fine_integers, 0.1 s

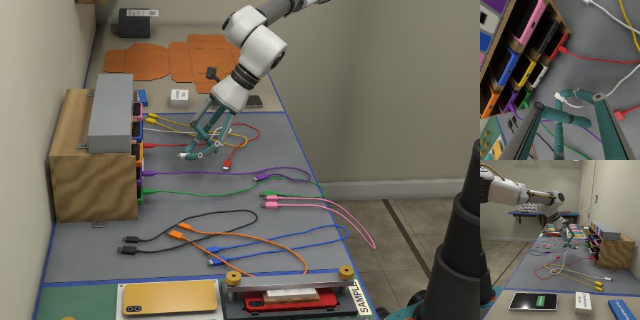R 631 -343 910, 55 -15 -82, -79 22 -57, 37, tips 0 53 155, 10 1 198, -10 3 199. Base. Camera 1139 751 1596, -44 -74 -50, -87 48 5
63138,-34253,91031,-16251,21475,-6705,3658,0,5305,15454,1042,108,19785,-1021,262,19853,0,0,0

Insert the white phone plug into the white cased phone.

66475,-31095,90502,-14549,23020,-7324,2135,0,5349,15447,-475,14,19268,438,87,19374,8,4,1
